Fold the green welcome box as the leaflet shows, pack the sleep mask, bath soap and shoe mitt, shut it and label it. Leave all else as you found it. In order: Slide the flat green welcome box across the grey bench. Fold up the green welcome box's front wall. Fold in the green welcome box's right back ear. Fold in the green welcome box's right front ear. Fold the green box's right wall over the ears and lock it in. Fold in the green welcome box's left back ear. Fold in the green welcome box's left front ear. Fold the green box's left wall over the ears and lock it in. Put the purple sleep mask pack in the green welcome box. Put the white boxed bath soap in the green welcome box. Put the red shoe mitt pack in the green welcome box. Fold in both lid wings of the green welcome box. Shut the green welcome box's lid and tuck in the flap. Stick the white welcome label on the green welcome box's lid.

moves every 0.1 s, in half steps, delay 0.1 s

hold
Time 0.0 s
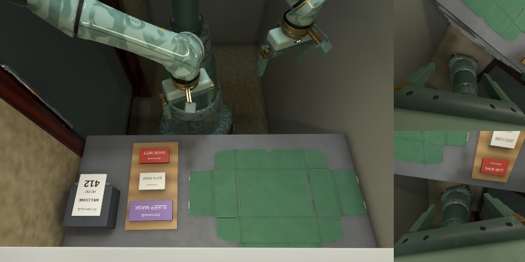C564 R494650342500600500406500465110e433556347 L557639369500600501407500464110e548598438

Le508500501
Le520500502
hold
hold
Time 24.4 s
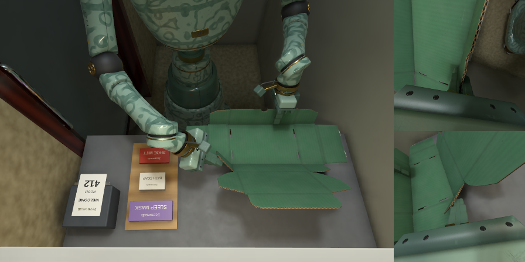C564 R517675310570570487481500402000e433640373 L565686350500595468501532595003e584646435

R558498503500500500500
R553506493 L500500500502500500500
R535510491
R521506494
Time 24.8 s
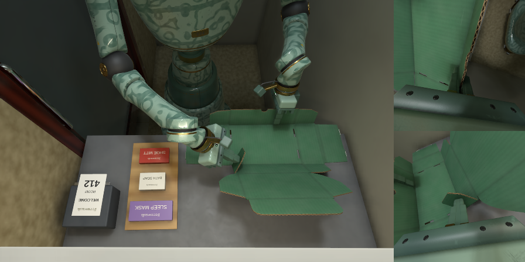C564 R530674311570571487481500402000e443638371 L565686350500595469500531595003e584646435

R502498498
R490488501
R476476504
R467468507
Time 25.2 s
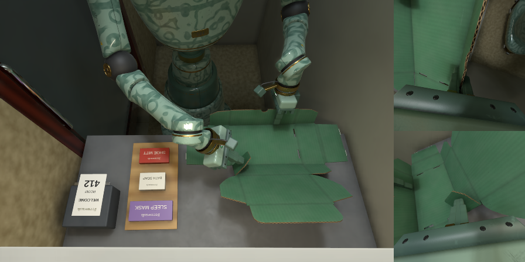C564 R532674310570571487481500402000e444638371 L565686350500595469500531595003e584646435

R463464511
R458466518
R452476540
R446490563
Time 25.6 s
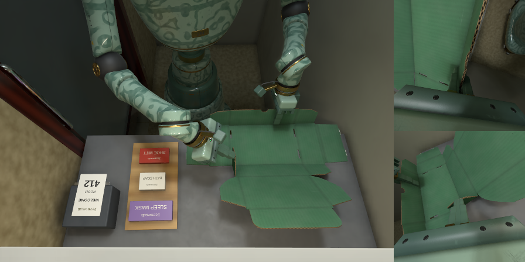C564 R523666313570570487481500402000e435639371 L565686350500595469500531595003e584646435

R442500581e428526558
R445508593e429526568
R449514598e429520572
R455520600e435514576
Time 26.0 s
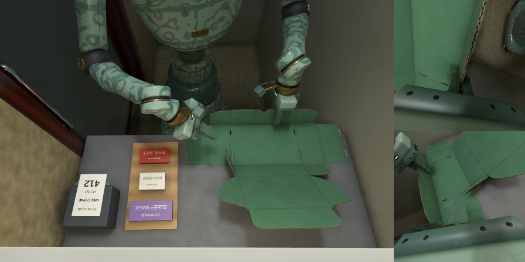C564 R511666329570571486481500402000e420644383 L565686350500595469500531595003e584646435

R473528602e452514580
R491538600
R513546576 L500502502
R530546547
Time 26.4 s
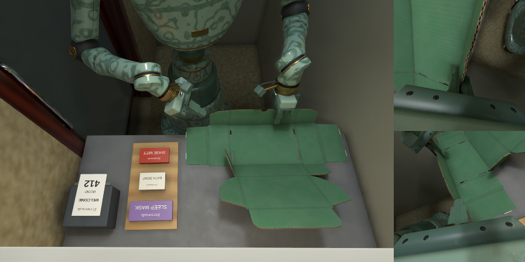C564 R504672351570571487481500402000e409647400 L565686350500595469500531595003e584646435

R531532507
R528514475
R523494452
R519482444
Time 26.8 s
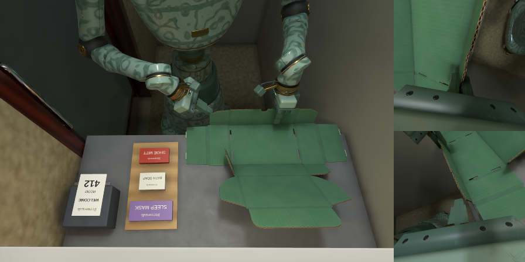C564 R511679354570571487482500402000e414650403 L565686350500595469500531595003e584646435

R527482442e540498456
R543486450
R555492465
R560496477
